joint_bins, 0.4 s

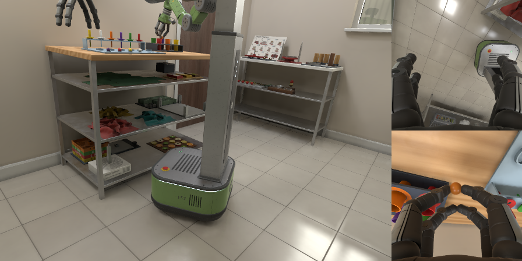R joints 39 -10 50 88 135 140 15, 454 -446 975, 33 -7 -94, 24 97 1, 14, tips 18 -16 146, 18 14 146, -18 7 144, -18 -7 144. L joints 51 -22 89 48 113 156 153, 333 504 987, 0 0 -100, 0 -100 0, 126, tips 18 74 147, 18 -74 147, -18 -74 147, -18 74 147. Torso joints 741. Base. Camera -342 1299 962, 25 -91 -34, -95 -29 7

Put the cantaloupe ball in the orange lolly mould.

156 183 115 79 141 122 107 0 128 128 128 128 128 128 128 128 128 128 128 128 128 128 128 128 128 128 128 255 128 128 128 128 128 128 128 128 128 128 128 128 128 128 128 128
